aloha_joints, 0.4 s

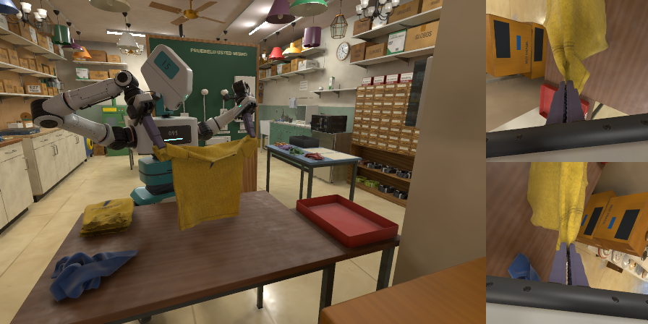R joints 130 54 -94 108 -80 82 -37, 504 -206 1164, 54 18 -82, 83 0 55, 4. L joints 142 53 -109 107 106 -74 -39, 507 208 1165, 54 -18 -82, -83 0 -55, 2. Torso joints 318. Base. Camera 1298 -511 1306, -74 63 -24, 64 76 0
[2.476, 0.919, -1.909, 1.871, 1.845, -1.300, -0.689, 0.02, 2.265, 0.948, -1.637, 1.882, -1.395, 1.430, -0.644, 0.03, 0.318, 0.000, 0.000, 0.000]

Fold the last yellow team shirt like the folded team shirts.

[2.543, 0.944, -1.870, 1.861, 1.807, -1.310, -0.704, 0.02, 2.328, 0.964, -1.596, 1.874, -1.436, 1.436, -0.663, 0.04, 0.319, 0.000, 0.000, 0.000]
